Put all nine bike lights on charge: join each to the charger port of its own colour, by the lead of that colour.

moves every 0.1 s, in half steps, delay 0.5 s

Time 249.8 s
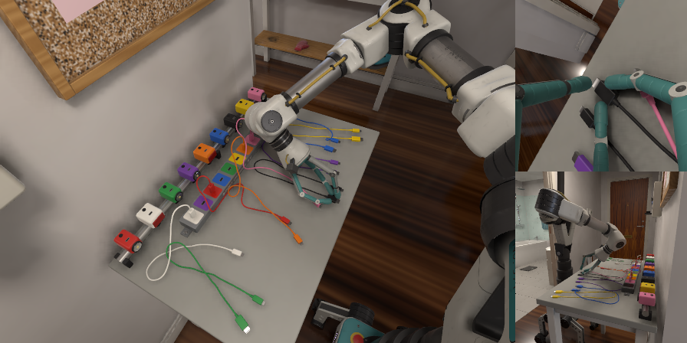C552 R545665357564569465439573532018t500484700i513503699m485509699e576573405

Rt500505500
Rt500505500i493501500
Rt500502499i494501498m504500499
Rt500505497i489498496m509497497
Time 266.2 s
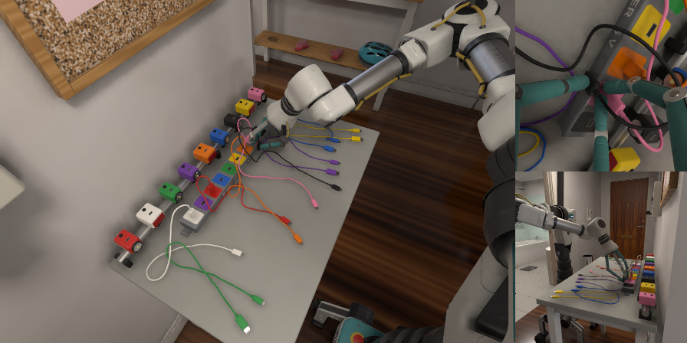C552 R493660406455586525425449541013t500479700i507504699m492504699e613577407

hold
Rt500508498
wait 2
R500496498
hold
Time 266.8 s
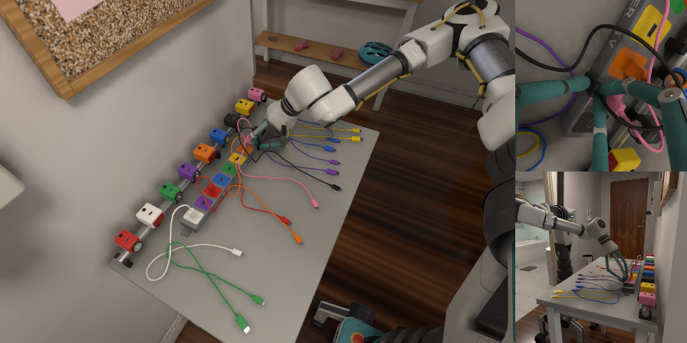C552 R493660406455586525425449541007t500480699i504501699m495501699e613577407

R501494496500500500500
R507482495499500496500
R513466494497500492500
R520446501494500489500
R522432509491500483500i492496497
R524426525489500479500t500507498i491496496m510496496
R522430541487500478500t500508497i489495495m511495495
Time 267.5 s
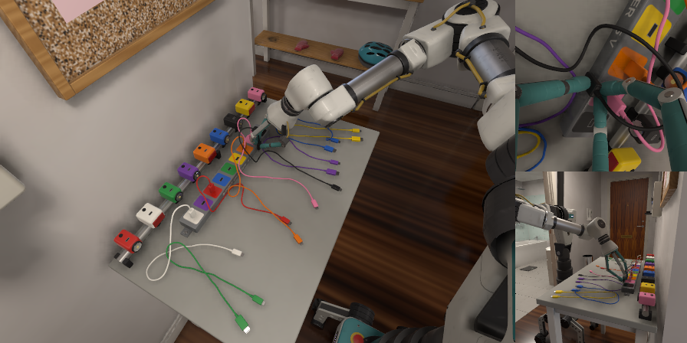C552 R494660406455586524425449541006t500481699i504501699m495502699e613577407

R517446558487500478500t500509498i488494495m512494495
R506464570487500478500t500510497i486493494m513493494
R488490570489500477500t500511497i485492493m515492493e440472507
R473512565489500479500t500512496i484491492m516491492e426472507
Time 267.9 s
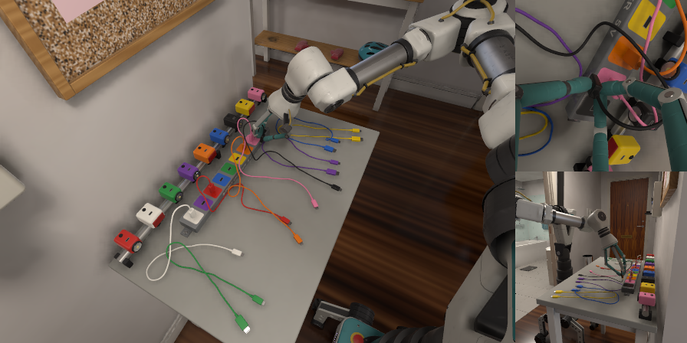C552 R497651407461590521421456543005t500482699i504501699m495502699e615575406

R470526547494500485500t500513496i482491492m518491492
R476530528t500514495i481490491m519490491
R488520512t500515495i480489490m520489490
Rt500516494i479489489m521489489
